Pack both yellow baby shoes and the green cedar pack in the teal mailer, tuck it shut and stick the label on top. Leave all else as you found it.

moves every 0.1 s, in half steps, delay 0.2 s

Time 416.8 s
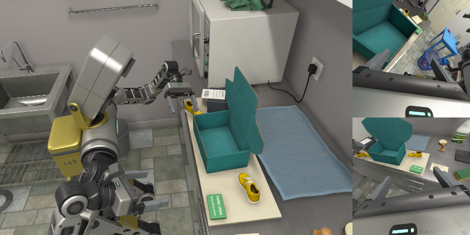C541 R474647347577548541553486417110e404682297 L496669450527549417418466454110e445698523

hold
hold
hold
hold
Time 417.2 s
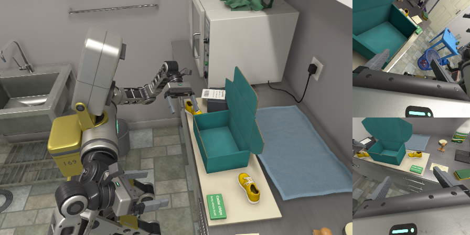C541 R474647347577548541553486417110e404682297 L496669450527549417418466454110e445698523

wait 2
R510508503499502506500 L501504510508500501460
R519516508499504512500 L503508523516500502460
R534528516498508520500 L506512533520500504460
R544538521497512528500 L506514539524500505486
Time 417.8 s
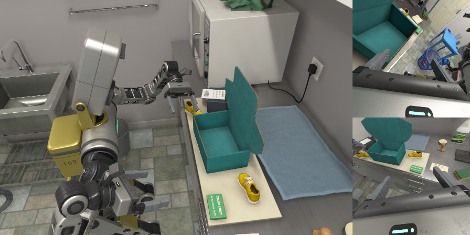C541 R475648347576550541553488416110e405679296 L496669452527552419418468452092e445696524

R550544522496514532500 L507516545528500503500
R552544522496514532500 L506516549530500503500
R554546522496516532500 L508516551530498505500
R554546522494518532500 L508518551530498505500e498464520
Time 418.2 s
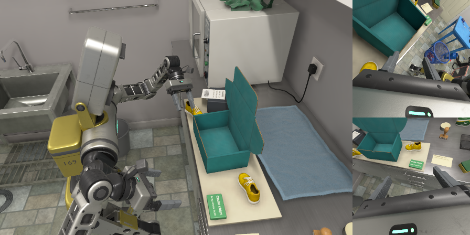C541 R483655351569564534548495413110e411669293 L497672459525565428419474448062e446691527

R554548520495518530500 L508518553530500505500e491456527
R556550520493520529500 L510518557530500503500e487452529
R556554519493522527500 L509520561530500503500e483452528
R558558521493522527500 L511522564530500503500e481446528
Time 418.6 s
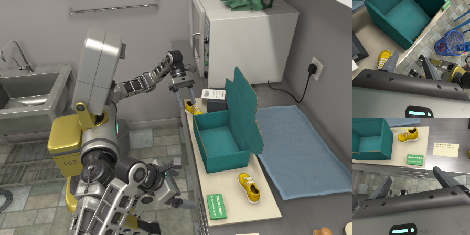C541 R496666356554581523536502407110e437657291 L499676472523581446420484442062e444681533

R558564517493522525500 L511524564528498505500e479450526
R557570515491524523500 L513526562526498503500e482464518
R547574511492524519500 L512528554524500503500e489474511
R538572506494522513500 L509530541520500502500e489480509
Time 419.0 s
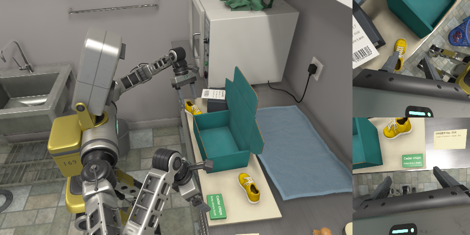C541 R509680360539592510519503402110e458658297 L501681485520591465421494439062e440671538

R524556501497514508500 L507528523
R512534499 L506522505504500500500
R506516501 L502516496
R502504500
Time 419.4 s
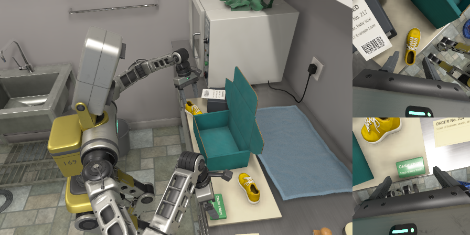C541 R516693361530595502506500400110e464660300 L503687492519595475421500439062e438669539

hold
hold
hold
hold
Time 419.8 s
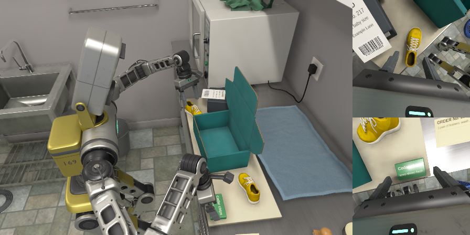C541 R516694361531595502506500400110e464660300 L504688492519595476421500439062e439669539

R502510502 L500508498500498500500
R504520502 L500520496500496500500
R506534503 L501534492
R510540503 L503542490500498500500
R510538503 L505538491
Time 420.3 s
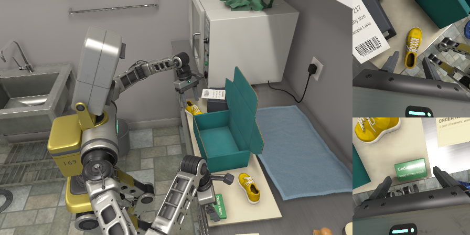C541 R517697362531595502506500400110e464661300 L504691491519595476422500438062e438670539

R508526501 L505526493
R504512500 L502514496
hold
R500500500
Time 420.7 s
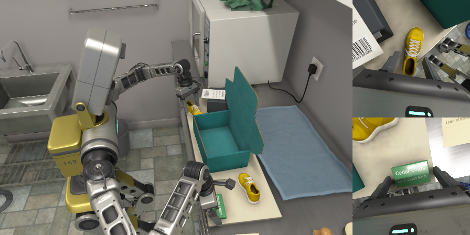C541 R518704362531595502506500400110e464663300 L504698489519595476422500437062e438673539

hold
R500500500500500500474 L500498500500500500461
hold
hold
hold
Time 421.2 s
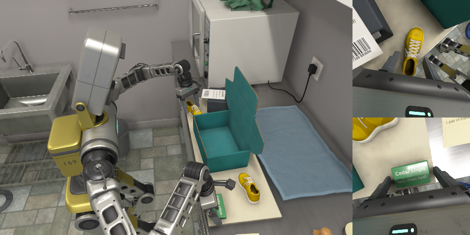C541 R518704362531595502506500400101e464663300 L504699490519595476422500437053e438674539

R500498500
R502488502 L500492500500498500500
R505474507 L500482500500498500492
R509452511500498500500 L502472498500494500500
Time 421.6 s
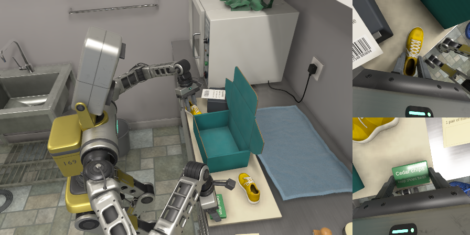C541 R518704362531595502506500400086e464663301 L504698490519595476422500437030e438673539

R512434515500496500500e528482515 L502468496500488500500
R512430521500488500500e532480520 L505464494500482500500
R511436525500480500500e530480522 L505464494500478500500e510490497
R513448530500472500500 L507466495500476500500e513486495
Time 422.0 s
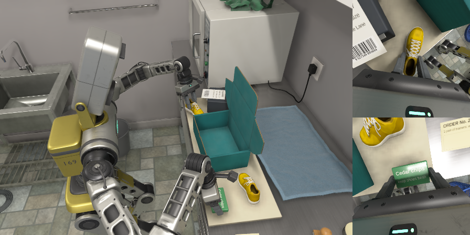C541 R520695364531595503508500400086e468661303 L505693489520595477426500433029e439672538

R512458536500466500500 L507470493500476500500e515484494
R513466542500464500500 L507472491500476500500
R513474546500464500500 L507476491500474500500
R512476550500464500500 L509478491500474500500
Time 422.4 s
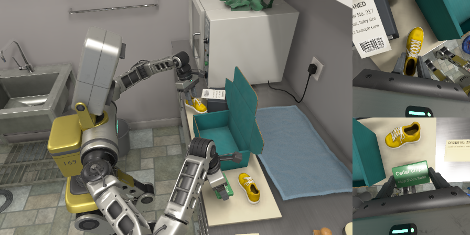C541 R523683371530595509527500404086e474657307 L506686488524595481438500422029e442668537

R510480551500464498500 L507478493500474500500e511478495
R510484551500464498500 L507478493500474500500e506470499
R510486551500464500500 L507478493500474498500e506472499
R510488553500464500500 L507480491500476500500e511476495
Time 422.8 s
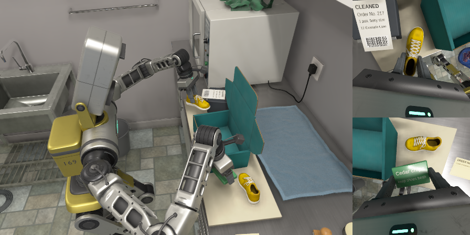C541 R525678381526595516552500414086e481656314 L508681486527595486454500411029e446665535

R510490555502464500500 L507482493500476500500e507472493
R508492555502464500500 L505482493500474500500e507472495
R506496553500464500500 L505482493500474500500e507470493
R508496553500464500500 L507482493500474500500e507470493
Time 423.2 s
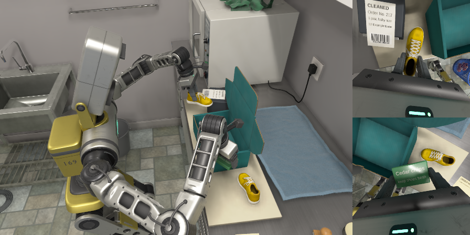C541 R527675393521595523573500431086e487654322 L509677484530595492472500404029e448658534

R506496553500464500500 L507482493500474500500e509474491
R506498555500464498500 L505482493500476500500e507470491
R504502555500464498500 L505484493500476500500e505468491
R504502555500464500500 L505484493500476500500e507474489
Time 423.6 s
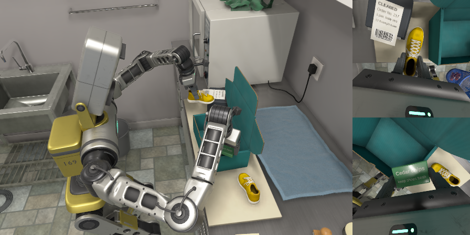C541 R529674406513595528590500457086e494654334 L511673483531595498493500400029e450651531

R504502555500464500500 L505486494500478500500
R504504555500464500500 L505488494500482500500
R502504555502464500500 L502490496500484498500e503484494
R500506552502464500500 Le498486498
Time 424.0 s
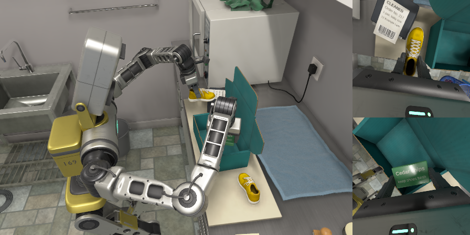C541 R530674416506595530598500479086e497654342 L511670481530595503509500400029e451647529

R500508550500466500500 L500498498
R501508542500470498500
R500506532500478498500
R498504516500488500500
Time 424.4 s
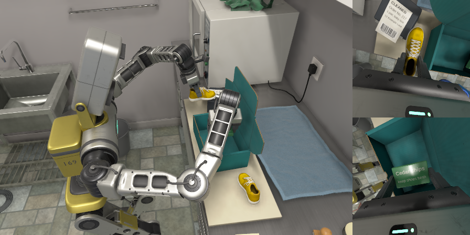C541 R530676429497595531600501509086e500653355 L512669481531595505516500401029e452644529

hold
hold
hold
R502508500
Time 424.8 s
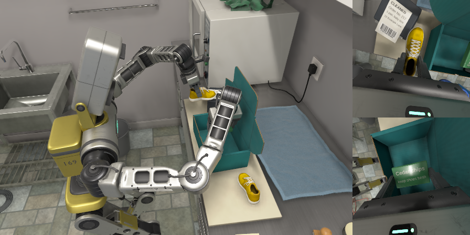C541 R530677432495595530599500517086e500653358 L512669481531595505516500401029e452645529

R504522500
R506542501
R508558501
R506572501
R502578500
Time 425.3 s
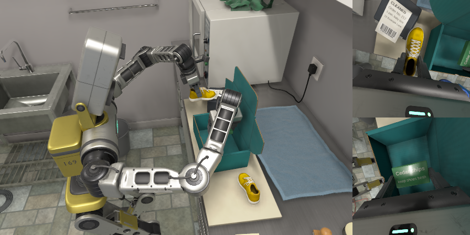C541 R531681432495595530599500516086e500656357 L512669481531595505516500401029e452645529

R500572500
R500558500
R500542500
R500526500
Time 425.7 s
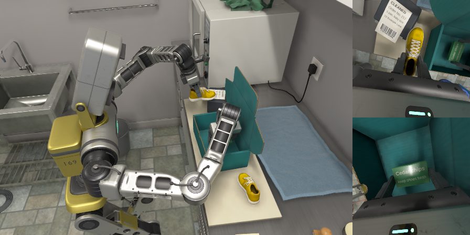C541 R531697432495595530599500516086e500664355 L512669481531595505516500401029e452645529

R500512500
hold
hold
R500500500500500500516
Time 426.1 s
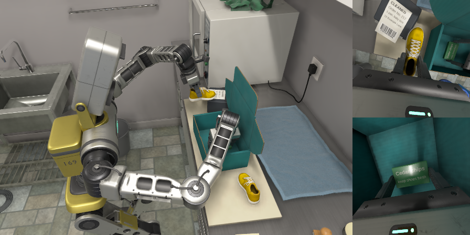C541 R531703432495595530599500516086e500667354 L512669481531595505516500401029e452645529

hold
hold
hold
R500496498
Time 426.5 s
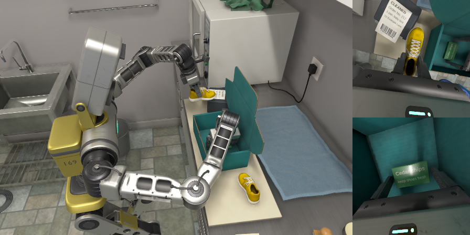C541 R531703432495595530599500516102e500667354 L512669481531595505516500401029e452645529

R500486496 L496496496
R501472492 L495490489e498482496
R501448476498500498500 L494486479e501472490
R499430458496500496500 L497486472e508474485
R499422439496500496500 L498484462
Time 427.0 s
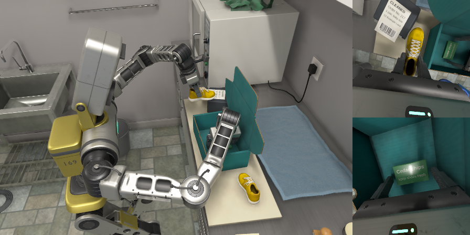C541 R532699431495595530599500516102e500666353 L511667479531595505516500401029e452643528

R502424426496498496500 L501484454
R504428416496498496500 L510490447
R506432410496498496500 L519498442
R512438409494498495500e479462451 L525508442
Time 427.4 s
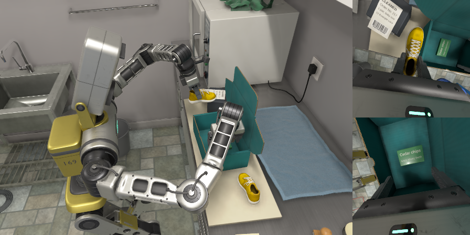C541 R532683417498596528598497517102e498658346 L511664470531595505516500401029e455638524

R517442407494498495500e474456449 L526516445
R519446406494500495500e471454452 L528524447
R523450404496500496500e473458459 L530528449
R529456403496498496500e472460465 L529538457
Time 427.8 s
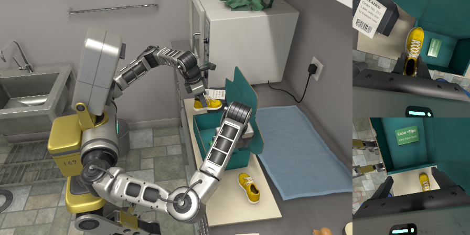C541 R535668395502597525598493518102e492648332 L517667457531595505516500401029e464637512

R535460403496498496500e473466471 L526548467
R541472402494500495500e478472479 L521556474
R547488407494500495500e487480488 L519556478
R549524427494498495500 L514560481
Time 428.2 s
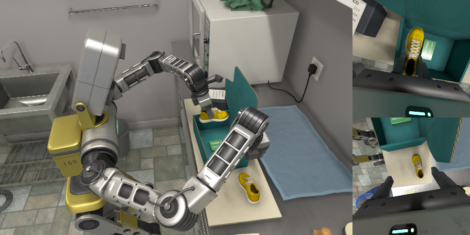C541 R542660374505597522598490519102e487641326 L523677449531595505516500401029e468641506

R544558453496498496500 L510560487
R530580483 L505554493
R516586504498500498500 L502546496
R506584515 L500538500
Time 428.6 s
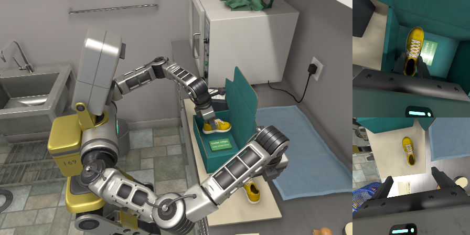C541 R551670363507598520597489521102e486644324 L525689446531595505515500401029e471647504

R506576517 L500532500
R505558513 L500524500
R503538508 L500516500
R502518504 L500506500
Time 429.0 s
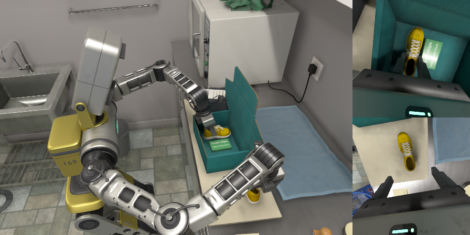C541 R552685365508598519597488521102e487650322 L525696446531595505516500401029e471650505

R500506502
hold
hold
R500500500500500500460 L500500500500498500516
R500500500500500500460
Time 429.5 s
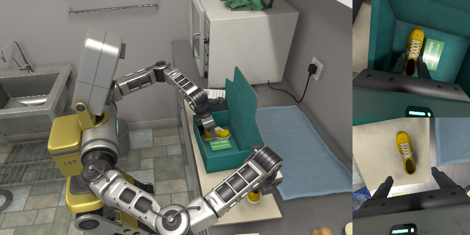C541 R553688366508598519597488521102e487652322 L525698446531595505516500401029e471651505

R500500500500500500460
R500500500500500500485
hold
hold
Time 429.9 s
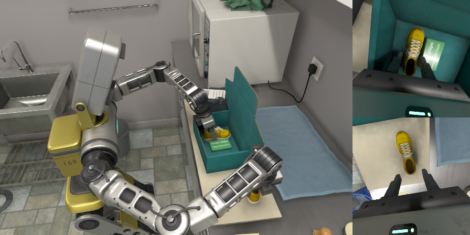C541 R553688366508598519597488521050e487652322 L525698446531595505516500401045e471651505

L500498500
R500510502 L498488500
R499522506500502500500 L496472500
R501536508 L490450503
R503544510 L483430508
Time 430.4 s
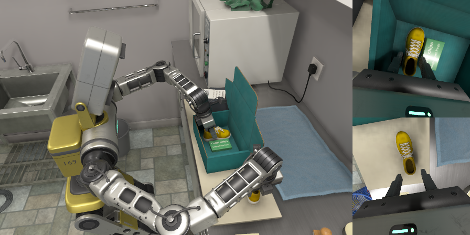C541 R553689366508598519597488521050e487652322 L525697446531595505516500401045e471651505

R503540510 L478424518
R501530506 L477428526
R502514502 L481446522
L486466515
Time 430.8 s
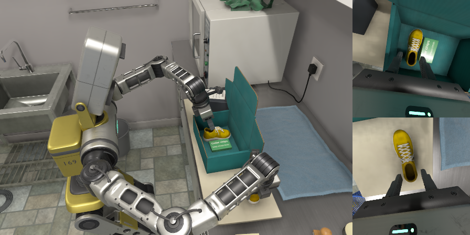C541 R553697368508598519597488520050e487655322 L522683448531595505516500401045e469644506

R500500500 L493486507
L498496504500500502500
hold
hold
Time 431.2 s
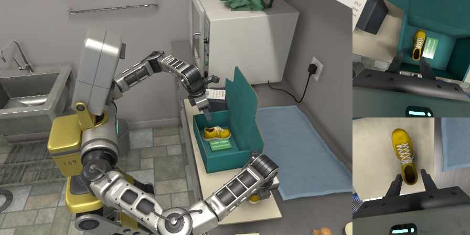C541 R553699369508598519597488520050e487656322 L519675451531595505516500401045e467641509

R500500500500500500475 L500502498500500500515
hold
hold
hold
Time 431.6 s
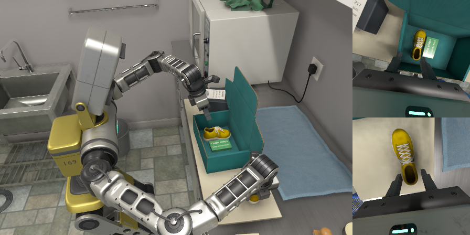C541 R553699369508598519597488520044e487656322 L519675451530595505516500401060e467641509

L502500502
R498494500 L498492504500504500500
R494478499500500500492 L493484509500508498500
R486452498500506498500 L490476515500514498500
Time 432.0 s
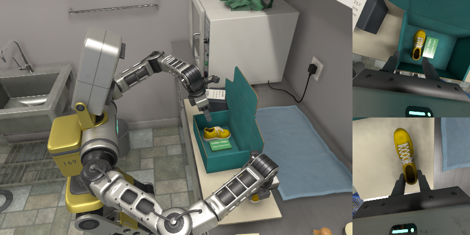C541 R553698369508598519597488520031e487656322 L519675451530595505516500401060e467641509

R478434499500514500500 L490468521498518498500
R476432499502524500504e487466488 L491460525498520498500
R475438503502532500500e489468491 L497456530500524498500
R473444507500536500500 L504454533500526498500
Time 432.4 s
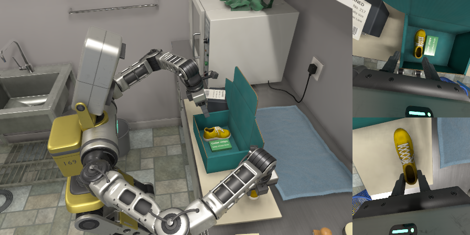C541 R550690368509598519598488515031e486653320 L517670454532595502507500400060e464640512

R472448513500536500500 L514454536500526498500
R472456519500536502500 L522458535500526498500
R471460525500536502500 L528460533500526498500
R468468531500536500500 L535462532500526498500
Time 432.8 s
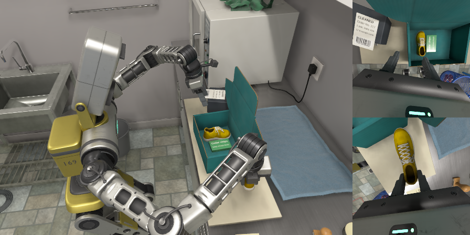C541 R544676370515598516598487487031e483646319 L518660462533594495486500401060e460637517

R468474537500536500500 L539466531498526498500
R469480541500536500500 L541470529498526496500
R473486543500536500500 L545472529500526496500
R475490545502536500500 L547476526500526496500
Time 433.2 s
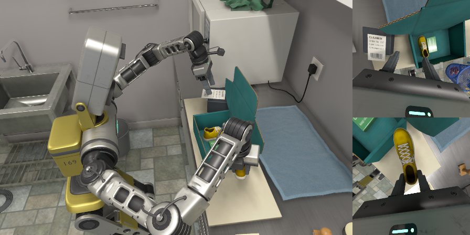C541 R538671376518598512593488464031e483643320 L525653468533594489469499405060e460636516

R475494545502536500500 L548480522500524496500
R476496548500536500500 L544484519500522498500
R476498548500536500500 L538486516500520498500
R478502548502536500500 L531490512500516498500
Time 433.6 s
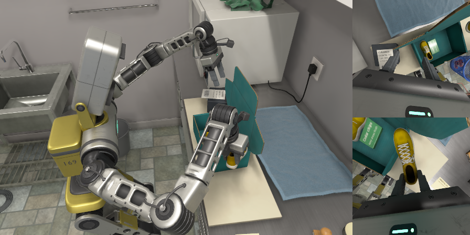C541 R532668387520598506578488438031e487639326 L536647474532593481450500413060e464634510

R480504548502536500500 L523494509500510498500
R480504548500536500500
R480506548500536500500 L504500502
R482506548500536500500
